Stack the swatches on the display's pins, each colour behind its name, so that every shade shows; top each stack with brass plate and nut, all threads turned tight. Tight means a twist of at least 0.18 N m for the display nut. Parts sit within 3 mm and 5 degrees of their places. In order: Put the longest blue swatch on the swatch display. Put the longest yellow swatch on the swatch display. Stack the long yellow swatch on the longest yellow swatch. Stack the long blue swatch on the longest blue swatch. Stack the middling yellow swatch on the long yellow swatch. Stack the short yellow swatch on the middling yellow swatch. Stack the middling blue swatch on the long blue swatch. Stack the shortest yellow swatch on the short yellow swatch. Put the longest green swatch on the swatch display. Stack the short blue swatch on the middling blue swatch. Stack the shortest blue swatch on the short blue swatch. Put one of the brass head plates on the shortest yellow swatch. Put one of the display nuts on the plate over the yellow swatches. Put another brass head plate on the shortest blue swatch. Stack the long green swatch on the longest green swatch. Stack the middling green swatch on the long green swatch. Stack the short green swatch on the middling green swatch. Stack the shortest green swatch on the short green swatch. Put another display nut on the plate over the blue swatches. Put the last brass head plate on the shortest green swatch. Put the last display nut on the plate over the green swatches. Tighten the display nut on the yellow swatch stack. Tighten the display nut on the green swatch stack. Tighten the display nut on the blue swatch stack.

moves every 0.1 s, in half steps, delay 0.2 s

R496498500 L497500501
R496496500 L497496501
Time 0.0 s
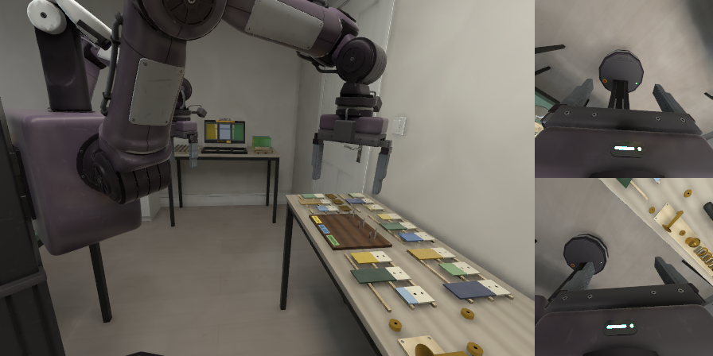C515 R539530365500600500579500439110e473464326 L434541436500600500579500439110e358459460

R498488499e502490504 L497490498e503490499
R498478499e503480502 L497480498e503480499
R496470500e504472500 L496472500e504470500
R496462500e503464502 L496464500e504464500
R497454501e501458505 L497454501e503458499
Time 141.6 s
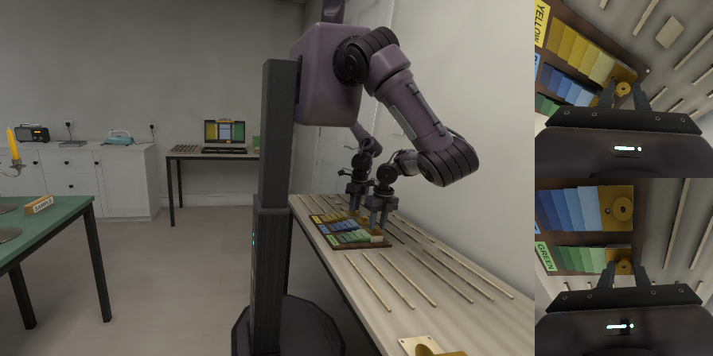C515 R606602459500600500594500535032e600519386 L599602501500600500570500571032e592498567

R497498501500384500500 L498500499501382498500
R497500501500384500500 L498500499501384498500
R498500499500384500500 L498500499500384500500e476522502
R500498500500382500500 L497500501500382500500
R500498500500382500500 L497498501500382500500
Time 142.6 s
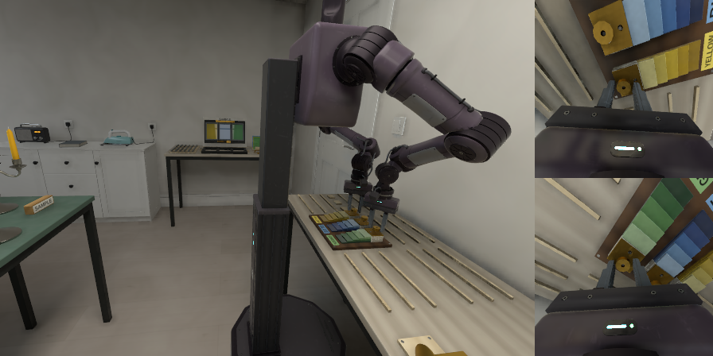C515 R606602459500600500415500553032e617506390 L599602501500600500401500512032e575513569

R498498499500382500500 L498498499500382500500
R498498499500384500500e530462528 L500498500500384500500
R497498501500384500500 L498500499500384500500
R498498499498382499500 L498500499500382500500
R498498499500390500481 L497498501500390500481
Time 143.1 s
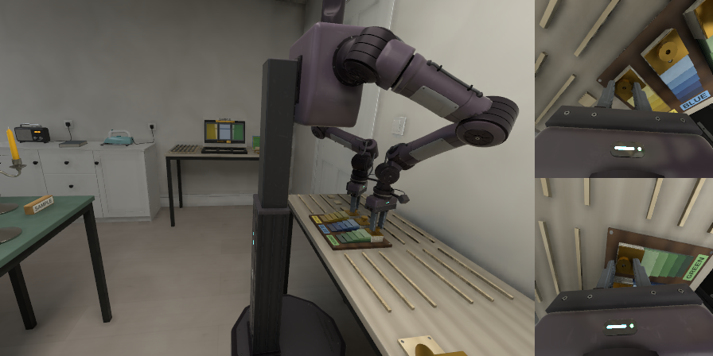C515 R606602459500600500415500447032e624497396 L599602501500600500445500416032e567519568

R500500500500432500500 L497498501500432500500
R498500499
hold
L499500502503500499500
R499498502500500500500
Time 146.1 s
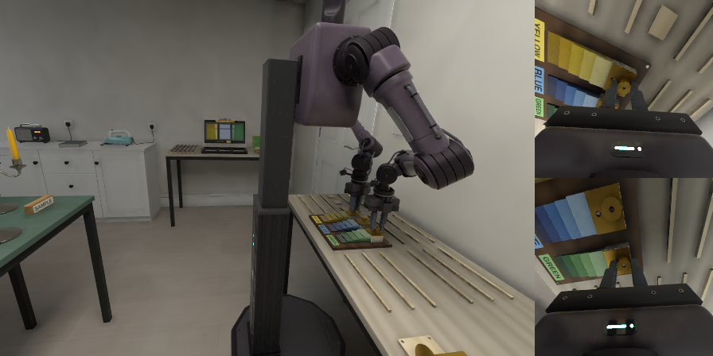C515 R606602459500600500600500496025e597522386 L599602501500600500592500539023e594495566

R498498503501618498510 L499498502500618500510
R498496503501616498508 L499498502500618500509
R499496502502600501500e473514507 L499498502500600500500
R499496502502518501500 L499498502500518500500
R497500501500430500500 L497498501500430500500
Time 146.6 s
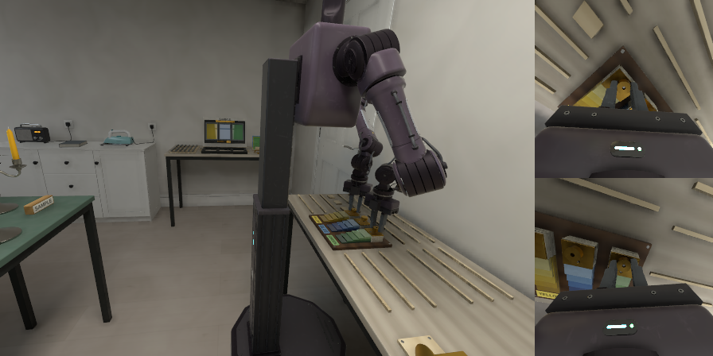C515 R606602459500600500542500409030e587528387 L599602501500600500576500435023e602486560

R497500501498390499500 L497500501500390500500
R497500501498384499500 L500500500501384498500
R498500499500382500500 L498498499501382498500
R498498499500382500500 L497498498500382500500
R498498499500384500500 L498500499500382500500
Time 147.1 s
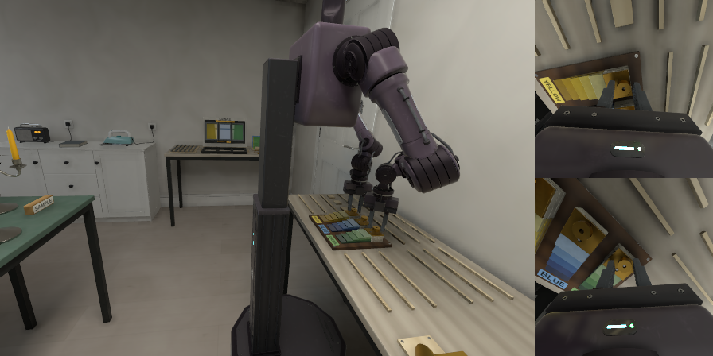C515 R606602459500600500591500459033e592525387 L599602501500600500600500501032e598491563

R498500499500384500500 L500500500500384500500e473526514
R498500499500382500500 L497500501498384499500
R497498501500382500500 L497500501501382498500
R497498501500382500500 L498498499500382500500
R498500499500384500500 L500498500500384500500
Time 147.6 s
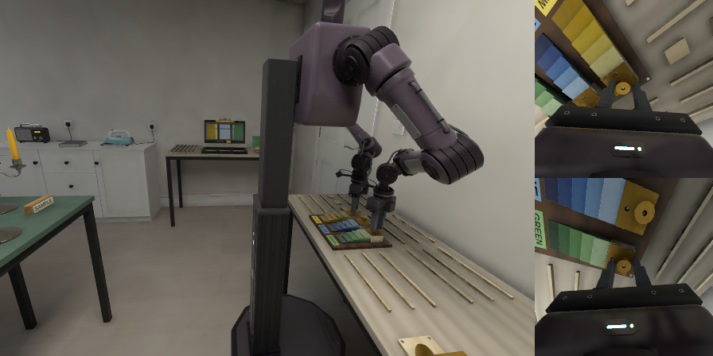C515 R606602459500600500577500564033e602518386 L599602501500600500543500590032e590499568

R500500500500384500500 L498500499500384500500
R498498499500382500500e538468511 L497500498500382500500
R497498501500384500500 L497500501500382500500
R497498501500384500500 L499500502500384500500e478520498
R497498501500382500500 L498498499500384500500
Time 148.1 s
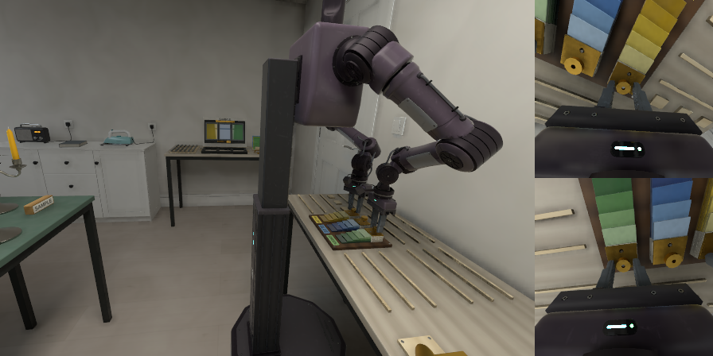C515 R606602459500600500477500597033e611511388 L599602501500600500438500578032e581508570

R500500500500382500500 L498498499501382498500
R499500497500384500500 L498500499500382500500
R498498499500384500500 L498500499500384500500
R497498501500382500500 L498500499500384500500
R498500499500382500500 L498500499500384500500
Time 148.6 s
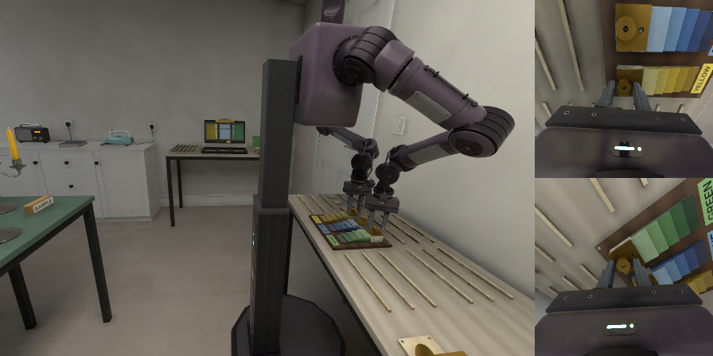C515 R606602459500600500403500522033e619504391 L599602501500600500402500478032e573514569

R498500499500384500500 L498498499500382500500e477520488
R498498499500384500500 L498498499500382500500
R498498499500384500500 L498500499500384500500
R498498499500392500480 L497500501500392500481
R500500500500432500500 L498500499500432500500
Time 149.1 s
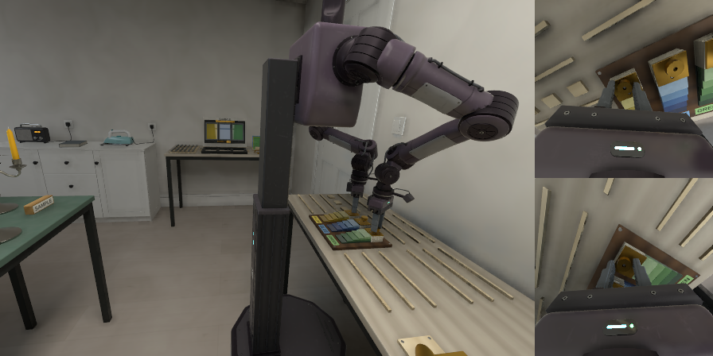C515 R606602459500600500437500422033e625495397 L599602501500600500476500403032e565520567

R499500502500476500500
R498498499 L498498499
R499498502 L497498501500500500500
hold
hold
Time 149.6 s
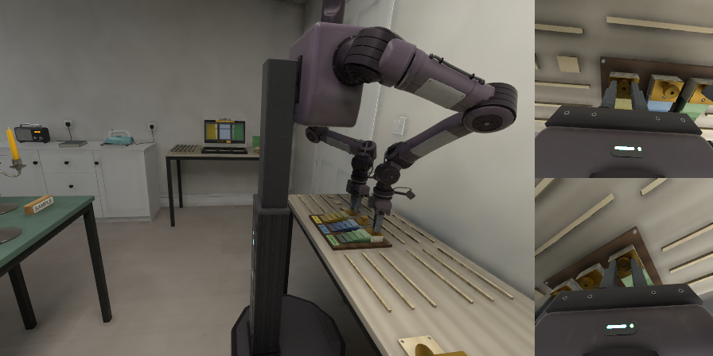C515 R606602459500600500474500403024e628490402 L599603501500600500517500401024e560523565

hold
R499498502500546500500 L499498502501546498500
R499498502500592500500 L499498502501594498500
R499498502500610500500 L499498502500610500500e538474514
R499498502500610500500 L499498502500610500500
R499498502501610498500 L499498502500610500500
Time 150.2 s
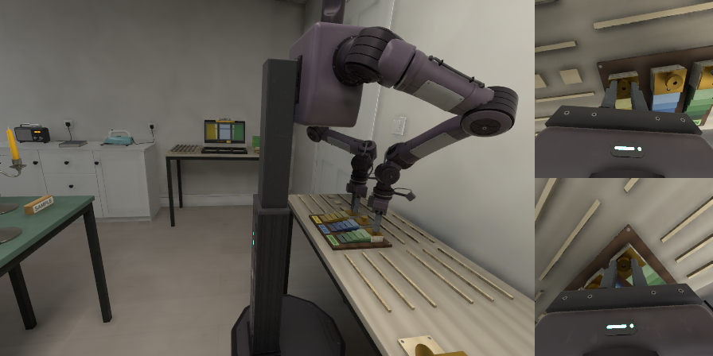C515 R606602459500600500444500417024e626493399 L599603501500600500484500401024e563522566

R497498501501610498500 L499498502500610500500
R497498501501610498500 L499498502500608500500
R497498501500610500500 L499498502501610498500
R497498501502608501500 L499498502501610498500
R497498501503608499500 L497498501500610500500e535474505
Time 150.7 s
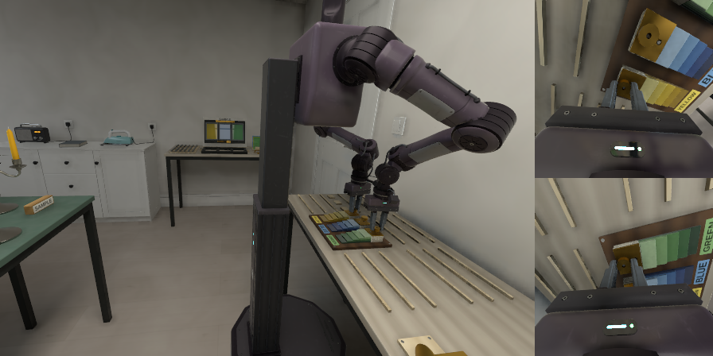C515 R606603459500600500400500508024e620502393 L599603501500600500406500465023e571516569

R497498501500610500500 L497498501501608498500
R497498501500610500500 L497498501501608498500
R497498501500608500500 L497498501500610500500
R497498501500608500500 L497498501500610500500
R496498502500610500500 L497498501500610500500
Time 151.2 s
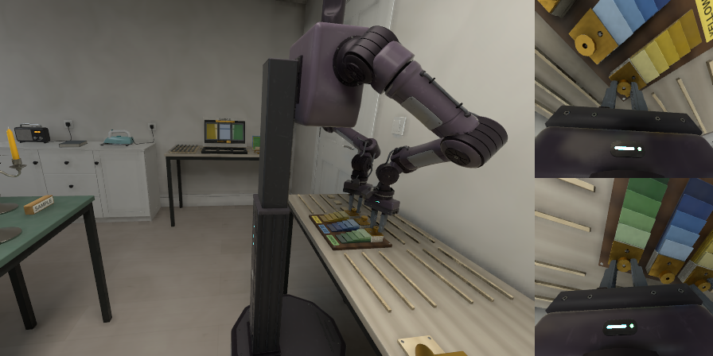C515 R607603459500600500457500590024e613510388 L599603501500600500422500563023e579509569

R496498502500610500500 L497498501500610500500
R496498502503608499500 L497496501500608500500e534468495
R496498502503608499500 L497496501500610500500
R496498502500610500500 L497496501500610500500
R496498502500610500500 L497496501500608500500
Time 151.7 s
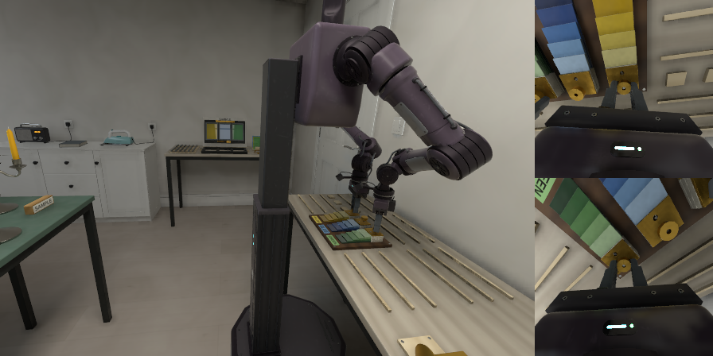C515 R607603459500600500555500583024e605516386 L599603501500600500515500599023e587502568

R498498503502610501500e476518502 L497496501500610500500
R498498503502608501500 L497496501500610500500
R498498503500608500500 L497496501500610500500
R497498501500610500500 L499496502500608500500
R497498501500612500500 L499498502500610500500
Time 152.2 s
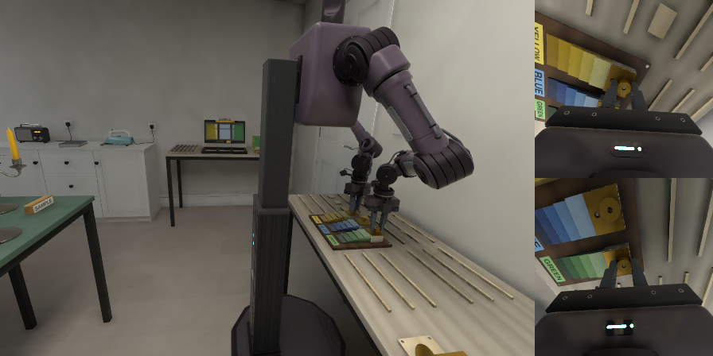C515 R606603459500600500600500495026e596522386 L599603501500600500593500537023e595495565

R496498500500604500500 L498498499500604500500e532464475
R496498500500564500500 L497498498500566500500
R496500500500522500500 L497498501500524500500
L497498501
R497500501500502500500
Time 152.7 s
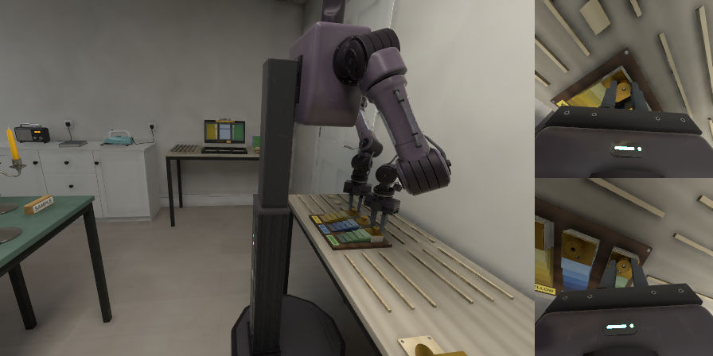C515 R607602459500600500559500419025e588527387 L599603501500600500587500451024e602487560

R497500501500508500500 L497498501500508500500
R497500501500544500500 L497498501500542500500
R497500501500574500500 L497498501500576500500
R497500501500554500500 L496498500500558500500
R497498501500520500500 L497498501500522500500
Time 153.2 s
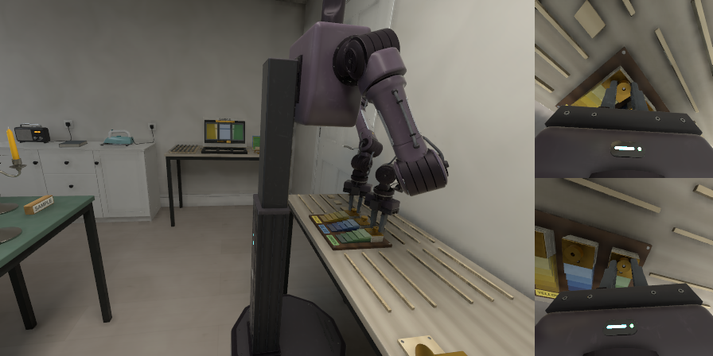C515 R607602459500600500545500411025e586528387 L599603501500600500580500440025e603486559

hold
hold
R497498501501502498519 L497498501500502500517
hold
R497498501500502500500
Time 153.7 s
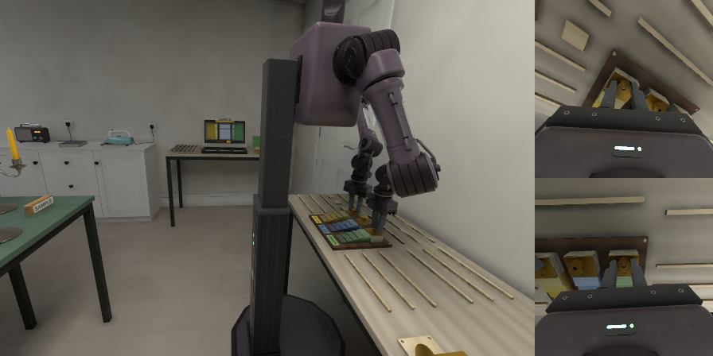C515 R606602459500600500523500403023e584529388 L599603501500600500562500421025e605483557

hold
hold
R500500500
R500496500e515496498 L500498500
R503476495e559470487 L498494499500498500500
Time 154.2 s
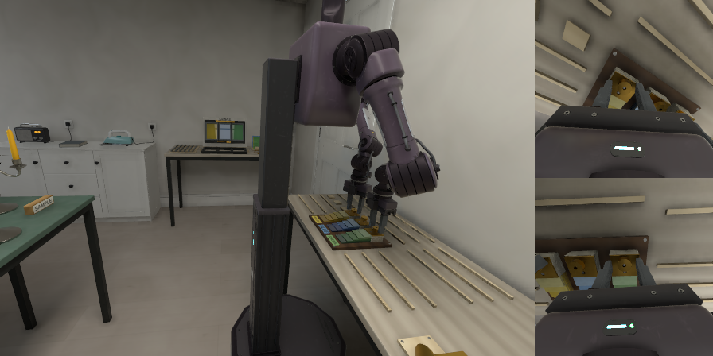C515 R606602459500600500522500403042e583529388 L599603501500600500561500421042e605483557

R505458480e593440470 L498492499500490500500
R512464446e580426446 L500490500500450500500
R515480418499500502527e545424422 L498488499500406500500
R518488405e509432416 L495486497500386500500
R521492405e483444420 L496486495501384498500
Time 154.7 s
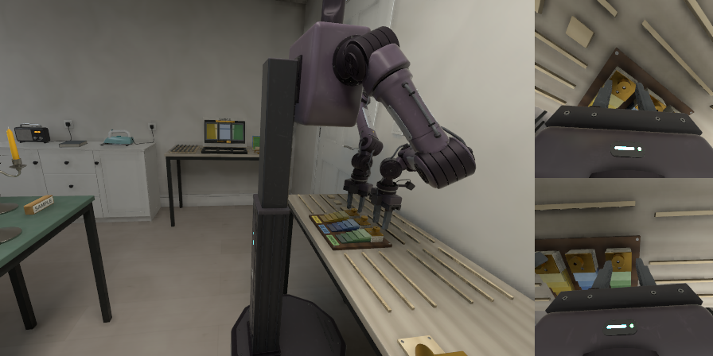C515 R608596454501600500522500402042e598519381 L600601501500600500574500432042e604484559

R522496403e471446424 L500486493500384500500
R523496404e470444430 L502488489500382500494
R522496406 L501490487500382500500
R523496409 L502492482500384500500
R519496423 L503494480500384500500
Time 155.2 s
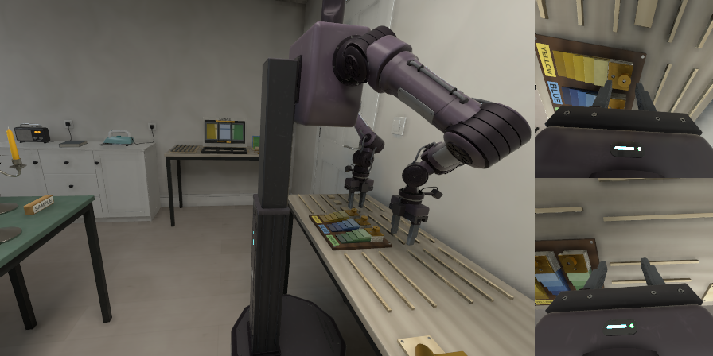C515 R614594427500600500522500402069e594502359 L599598499500600500594500535042e597492565

R512496442 L501496479500382500500
R506496471 L503498480501384498500
L503498480501384498500e491528485
L501498479500384500500
L504498479500382500500
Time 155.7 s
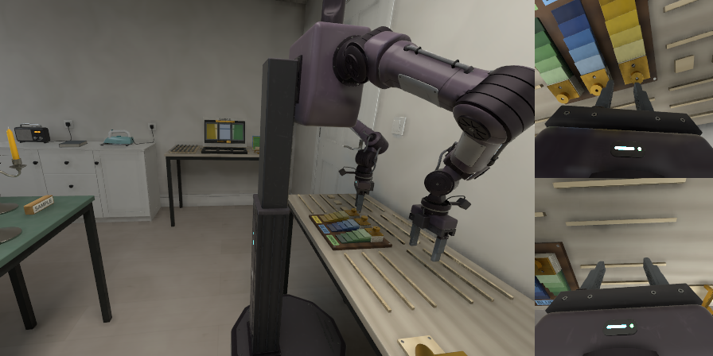C515 R619594409500600500522500403069e588491350 L601596494500600500510500599036e591502564

R497500501 L501500479500382500500
L501500479500384500500e491526480
L501500479500384500500e503512480
L503498480501384498500e516498482
L503498483501382498500e523488481
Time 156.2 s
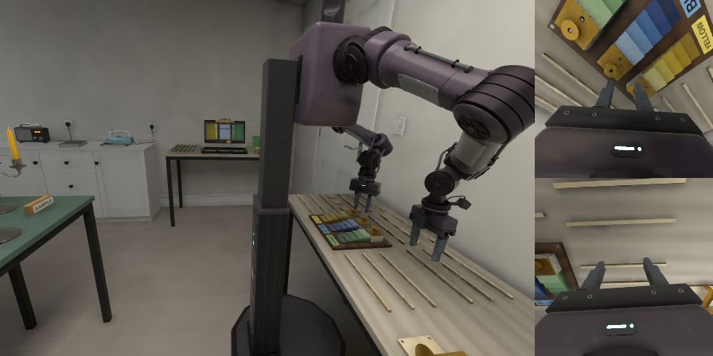C515 R619594409500600500522500402069e588491350 L601596488499600500415500553036e588510559

L502500485500382500500e519490484
L499500486498384499500e521488485
L498500487500384500500e516492486
L500498488500382500500e508498486
L501500491500382500500e495512490
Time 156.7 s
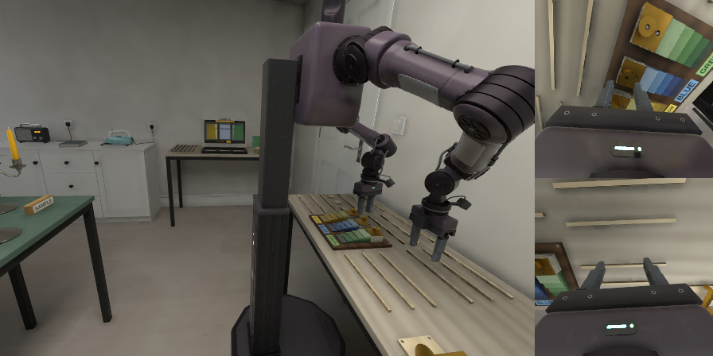C515 R619594409500600500522500402069e588491350 L602597483500600500415500448036e593508554

L499502495498384499500e483524494
L498504496498392499500
L498512499500432500500
L499522502500476500500
L499520502
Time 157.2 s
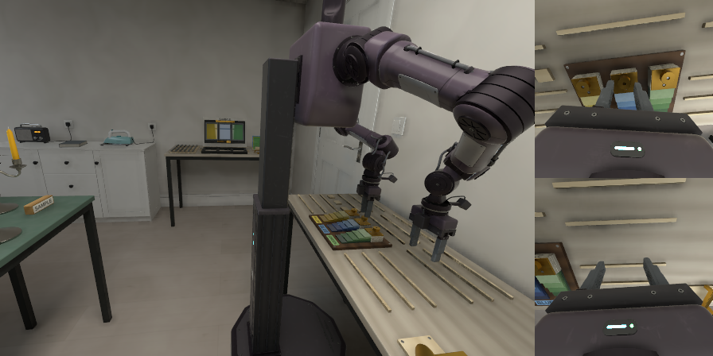C515 R619594409500600500522500402069e588491350 L603597480500600500506500400036e590512552

L497514501500500500477
L497506501
hold
hold
hold
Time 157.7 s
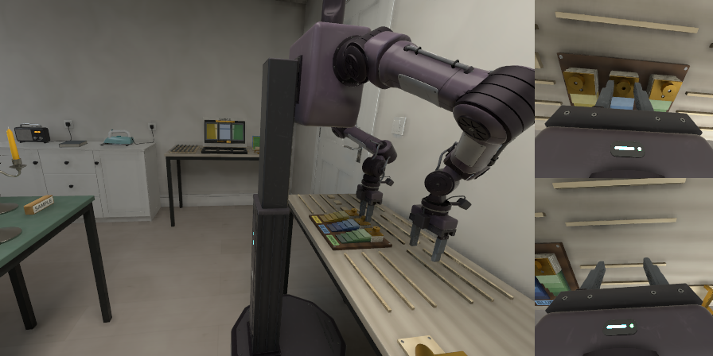C515 R619594409500600500522500402069e588491350 L603601480500600500517500402034e589514551

hold
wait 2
L497498501500550500500
L497498501500600500500e530472497
L497498501500616500500
L497498501500616500500
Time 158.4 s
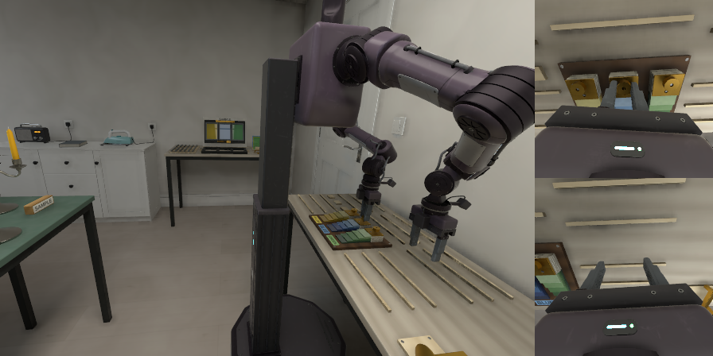C515 R619594409500600500522500402069e588491350 L603601480500600500491500400025e590513551

L497498501500618500500e533464492
L499498502500618500500
L499498502500616500500e533460488
L499498502500616500500
L499498502500618500500
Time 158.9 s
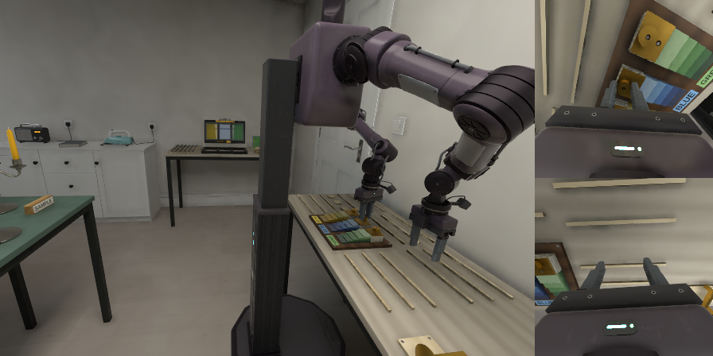C515 R619594409500600500522500402069e588491350 L603602480500600500407500464025e598504549

L499498502500616500500e530460478
L499498502500616500500
L499498502500616500500
L499498502500616500500e526456469
L499498502501618498500
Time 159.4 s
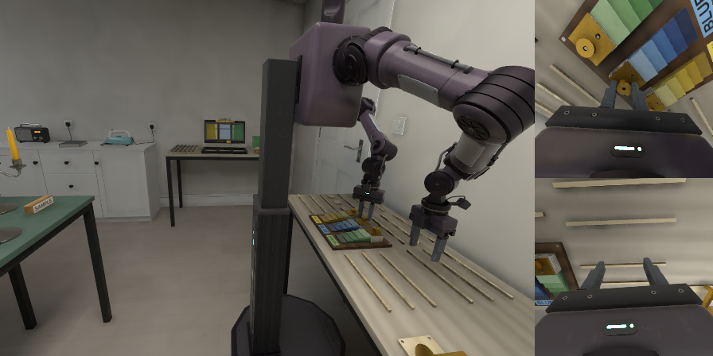C515 R619594409500600500522500402069e588491350 L603602480500600500426500568025e606494544

L499498502501618498500e518466471
L499498502500616500500e509480485
L500498500500616500500e503494495
L500498500500618500500e500500500
L500498500498618499500e499502502
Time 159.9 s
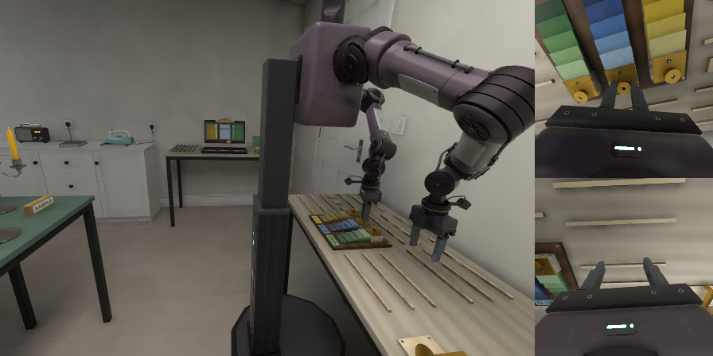C515 R619594409500600500522500402069e588491350 L603602480500600500528500596025e611484537

L500498500498618499500e499502502
L500498500498616499500e501496498
L500496500498616499500e502494497
L500496500500616500500e501498498
L500496500500616500510e500500500
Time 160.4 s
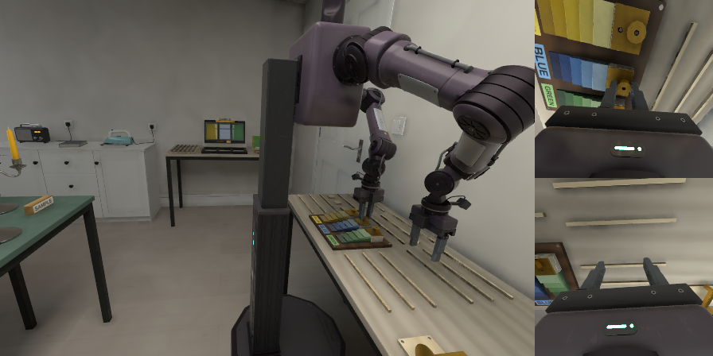C515 R619594409500600500522500402069e588491350 L603602480500600500599500517025e612484537

L498496499498618499507e500498500
L498496499498602499500
L498496499500518500500e498504503
L498496499500430500500
L498496499498390499500
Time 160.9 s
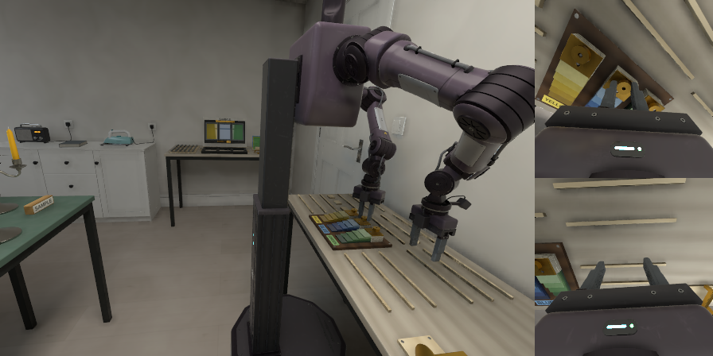C515 R619594409500600500522500402069e588491350 L603602480500600500570500429025e612483535

L498498499498380499500
L498498499498380499500
L498500503500382500500
L498500503500382500500
L496500502500382500500
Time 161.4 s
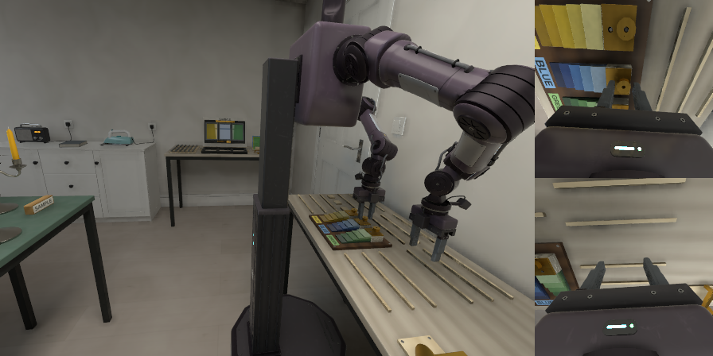C515 R619594409500600500522500402069e588491350 L603601480500600500597500523032e607493543

L496500502500384500500
L498500503500384500500e481526512
L499500502500382500500
L498498499500382500500
L497500501501384498500
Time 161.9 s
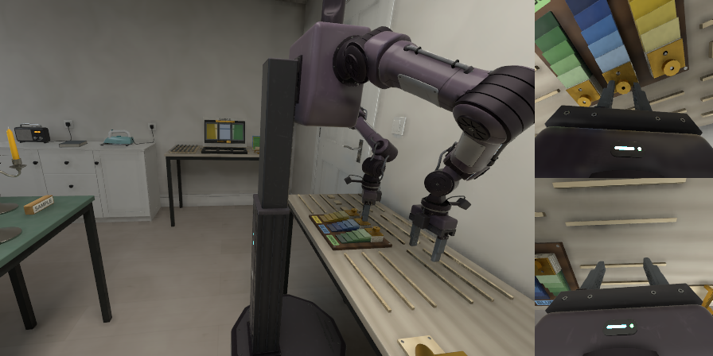C515 R619594409500600500522500402069e588491350 L603602480500600500522500598032e599503549

L498500503501384498500
L497500501498382499500
L497500501498384499500
L499500502500384500500e473524498
L499498502500384500500
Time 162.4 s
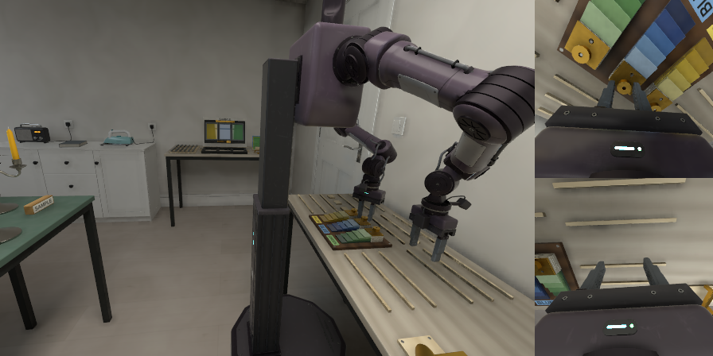C515 R619594409500600500522500402069e588491350 L603602480500600500422500562032e591512551

L497498501500384500500
L496500502500382500500e478522494
L499500502500382500500e498506496
L499500502500382500500e499502497
L497498501500384500500e498502496
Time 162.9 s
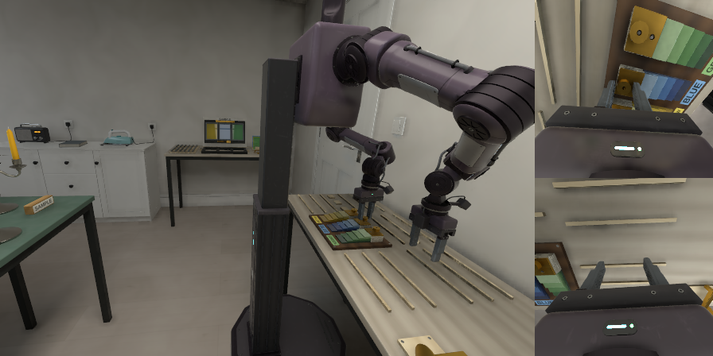C515 R619594409500600500522500402069e588491350 L603602480500600500410500457032e583519551

L497498501500384500500e501500498
L498498499500384500500e493506496
L497500501500392500481
L497500501500432500500
hold
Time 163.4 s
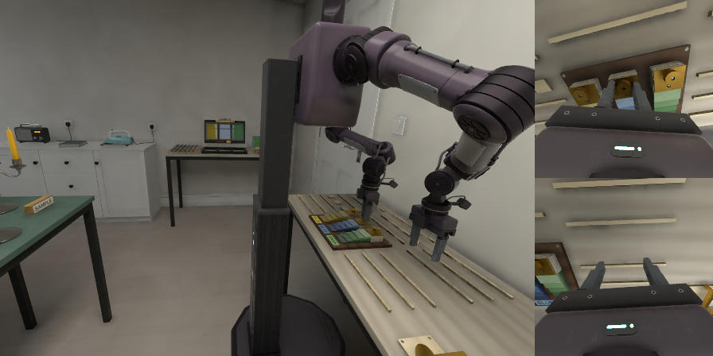C515 R619594409500600500522500402069e588491350 L603602480500600500497500400032e582520550

hold
L499500502498500499500
hold
hold
hold
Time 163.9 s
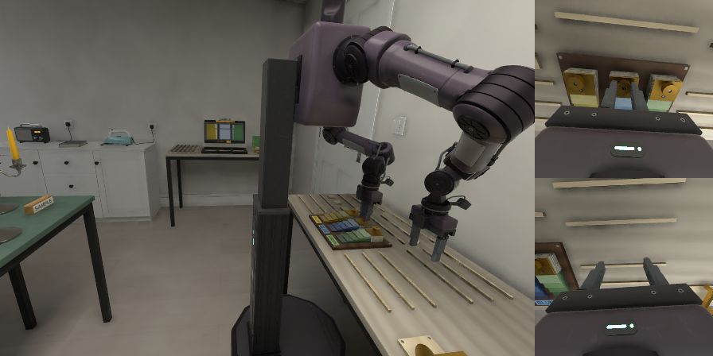C515 R619594409500600500522500402069e588491350 L603602480500600500517500401024e579522550

L497500501500550500500
L497500501501598498500e536474503
L497500501500614500500
L499498502500618500500
L499498502500618500500
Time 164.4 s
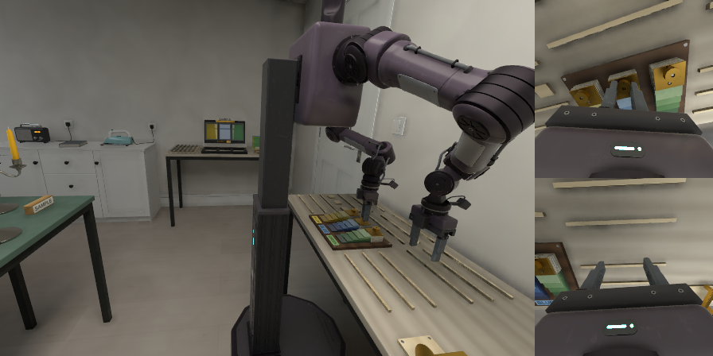C515 R619594409500600500522500402069e588491350 L603602480500600500470500405024e582519551

L499498502500616500500
L499498502501616498500e535466496
L499498502501618498500
L499498502500618500500
L499498502500618500500
